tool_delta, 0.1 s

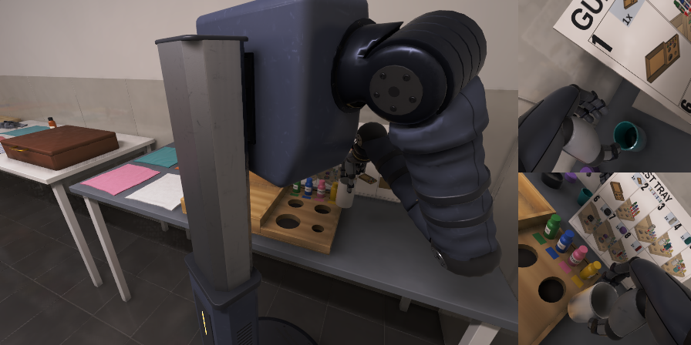R 285 390 716, 1 100 0, 13 0 99, 48, tips 15 13 124, 24 76 125, 6 76 125, -10 43 55, -22 42 50. L 160 406 1145, 0 100 1, -83 0 -56, 48, tips 15 -15 124, 21 -78 126, 4 -78 126, -13 -78 121, -27 -80 109. Base. Camera 534, -1 43 90, 100 2 0

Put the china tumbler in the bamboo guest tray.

R546511500500500494485t501523496i499488498m500488497r500500500l500500500 L500500500500500500500t500500500i500500500m500500500r500500500l500500500 B500500500
